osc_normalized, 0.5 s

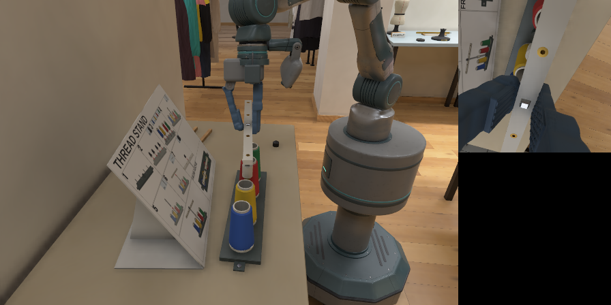R 428 505 242, -3 25 -97, -100 -10 1, 17. Base. Camera 378 1143 558, 14 -85 -51, -99 -15 -2

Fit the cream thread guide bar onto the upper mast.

[0.000, 0.000, -0.034, 0.000, 0.001, -0.014, 1.00, 0.000, 0.000, 0.000]
